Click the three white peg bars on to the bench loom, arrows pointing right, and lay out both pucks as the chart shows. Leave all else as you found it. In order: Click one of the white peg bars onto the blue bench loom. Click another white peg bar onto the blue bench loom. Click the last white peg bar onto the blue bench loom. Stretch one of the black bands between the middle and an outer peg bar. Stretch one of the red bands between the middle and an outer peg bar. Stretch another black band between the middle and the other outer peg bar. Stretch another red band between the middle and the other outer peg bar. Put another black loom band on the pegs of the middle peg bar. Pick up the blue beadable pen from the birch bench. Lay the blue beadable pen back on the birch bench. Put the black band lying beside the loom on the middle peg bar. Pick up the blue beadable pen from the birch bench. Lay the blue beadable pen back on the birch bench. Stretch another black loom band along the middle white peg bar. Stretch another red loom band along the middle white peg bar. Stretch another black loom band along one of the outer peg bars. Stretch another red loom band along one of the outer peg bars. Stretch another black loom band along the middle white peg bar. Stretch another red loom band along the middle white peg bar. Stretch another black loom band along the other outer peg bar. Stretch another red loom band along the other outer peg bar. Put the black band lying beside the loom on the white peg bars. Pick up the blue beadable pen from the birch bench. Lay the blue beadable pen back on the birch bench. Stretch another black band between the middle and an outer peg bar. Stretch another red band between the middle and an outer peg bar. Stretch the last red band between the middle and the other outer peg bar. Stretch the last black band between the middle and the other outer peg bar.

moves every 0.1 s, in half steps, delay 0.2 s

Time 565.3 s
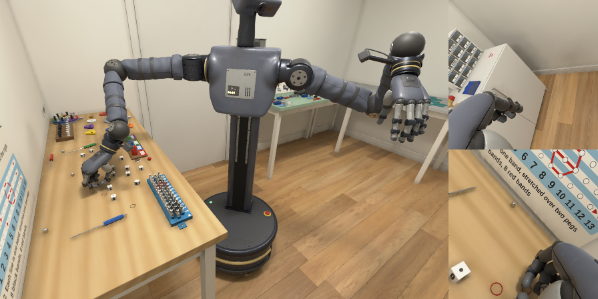C528 R387629413495600495434493426000t517536606i518558608m506544574r490540566l479539560e386539499 L613553387500600500525500597096t515512623i521394624m504394625r487393622l472396602e653558459

R492500503500502500500
hold
hold
hold
hold
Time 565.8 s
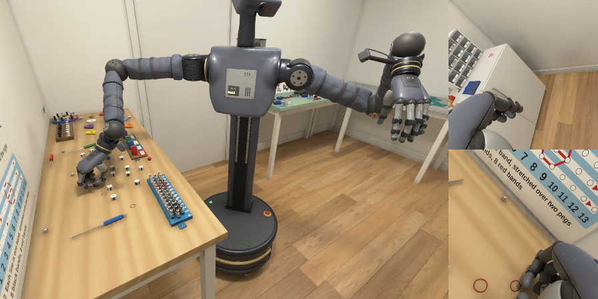C528 R384629414495600495433493426000t517536606i518558608m506544574r490540566l479539560e386539501 L614553387500600500525500597096t515512623i521394624m504394625r487393622l472396602e653558459

R500506498
R500510498
R500516498
R498518498
R498518498
R500514498
